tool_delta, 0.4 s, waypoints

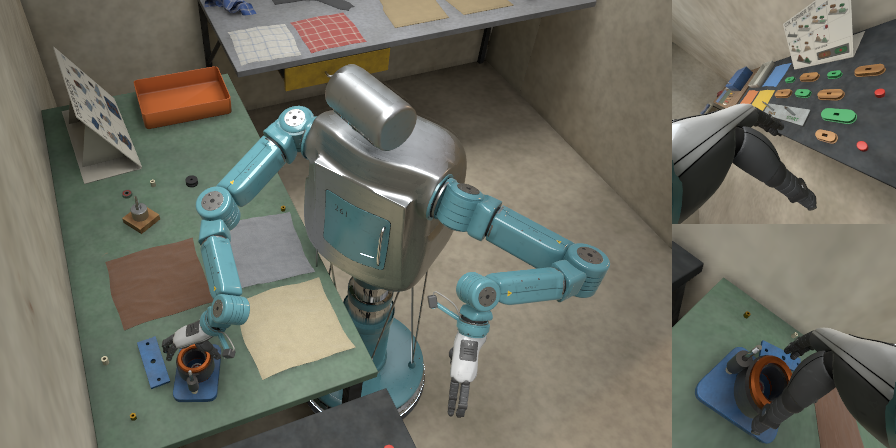R -307 1417 859, -2 100 7, -100 -2 -2, 96, tips 15 -13 123, 21 106 124, 4 107 125. L 291 1229 683, 0 100 0, 12 0 99, 96, tips 15 12 123, 21 -106 124, 4 -106 125. Base. Camera 1512, 2 73 68, 100 -3 0

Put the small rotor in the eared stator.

R476509419502509493499t500500500i500500500m500500500 B500500500
